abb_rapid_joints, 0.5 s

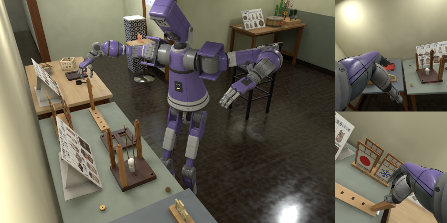R joints 128 133 -97 89 82 -66 -15, 130 -698 321, 0 1 -100, 86 -51 0, 41, tips 15 19 125, 24 75 125, 7 75 125, -10 40 66. L joints 86 125 -67 119 140 -51 -23, 288 400 490, 17 -38 -91, -95 20 -26, 96, tips 15 12 123, 21 -106 124, 4 -106 125, -13 -107 122. Torso joints 519. Base. Camera 1375 747 1095, -73 -45 -51, -52 85 -2
T_ROB_R: MoveAbsJ [128.0,133.3,-96.8,89.3,81.9,-66.0,-15.4], vmax, fine, tool0;
T_ROB_R: g_MoveTo 41.3;
T_ROB_R: Set_thumb [14.7,18.5,124.5];
T_ROB_R: Set_index [24.2,74.7,125.4];
T_ROB_R: Set_middle [6.5,75.0,125.2];
T_ROB_R: Set_ring [-9.9,40.0,65.7];
T_ROB_L: MoveAbsJ [86.2,124.7,-66.6,119.1,139.7,-50.6,-23.1], vmax, fine, tool0;
T_ROB_L: g_MoveTo 96.0;
T_ROB_L: Set_thumb [15.1,12.1,123.1];
T_ROB_L: Set_index [21.1,-105.7,124.2];
T_ROB_L: Set_middle [4.0,-106.2,125.3];
T_ROB_L: Set_ring [-12.5,-106.9,121.5];
Set_torso [519.2];
Set_base [0.0,0.0,0.0];

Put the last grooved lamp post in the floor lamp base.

T_ROB_R: MoveAbsJ [128.2,131.6,-95.3,77.6,85.8,-66.6,-26.5], vmax, fine, tool0;
T_ROB_R: g_MoveTo 41.5;
T_ROB_R: Set_thumb [14.8,18.3,124.5];
T_ROB_R: Set_index [24.2,74.8,125.3];
T_ROB_R: Set_middle [6.5,75.0,125.1];
T_ROB_R: Set_ring [-9.9,40.0,65.8];
T_ROB_L: MoveAbsJ [86.1,124.6,-66.6,119.1,139.7,-50.6,-23.1], vmax, fine, tool0;
Set_base [0.1,0.1,0.0];
